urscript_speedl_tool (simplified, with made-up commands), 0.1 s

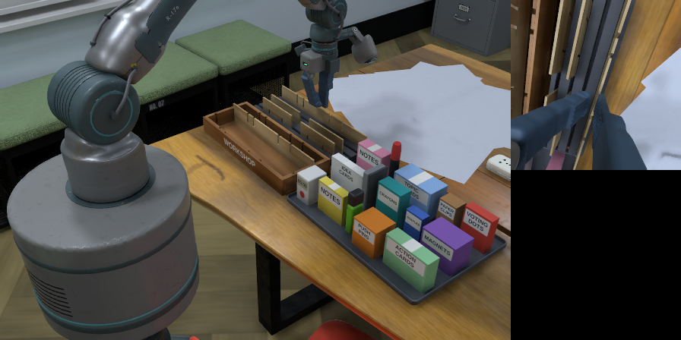R 151 716 1309, -1 100 -2, 83 2 56, 10. Base. Camera 1556, -2 58 82, 100 3 0

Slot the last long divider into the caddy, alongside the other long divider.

speedl(in_tool([-0.001, -0.003, -0.002, 0.00, 0.00, 0.00]), a=5)
rq_move(227)
set_base([0.000, 0.000, 0.00])
